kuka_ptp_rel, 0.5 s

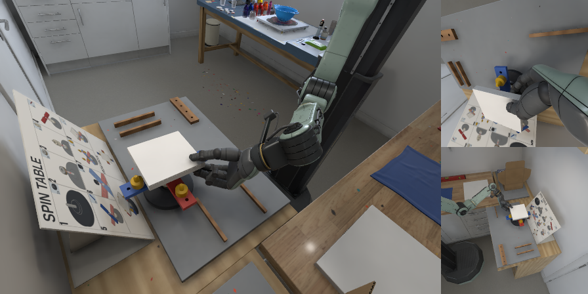R joints -25 27 79 -45 -89 -119, 719 61 164, 71 -70 -10, -12 2 -99, 12, tips 22 41 148, 30 75 148, 10 71 150, -13 51 67. Torso joints 779. Base. Camera 933 363 606, -49 -50 -71, -79 61 11

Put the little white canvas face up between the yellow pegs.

PTP_REL {A1 -0.55, A2 0.24, A3 -2.27, A4 -2.55, A5 0.24, A6 -2.11}
GRIP(0.0)
